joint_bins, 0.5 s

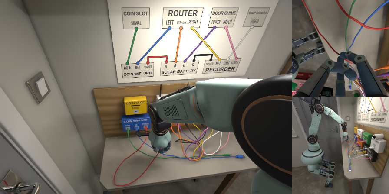R joints -14 12 110 -8 46 63, 421 90 881, 4 -4 -100, 71 -70 6, 12, tips 0 28 100, 6 4 145, -6 4 145. Torso joints 159. Base. Head -8 34. Camera 69 198 1428, 82 -11 -56, -13 -99 0

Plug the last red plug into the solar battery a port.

140 126 120 135 132 41 37 128 128 128 128 128 128 128 128 128 128 128 128 128 128 128
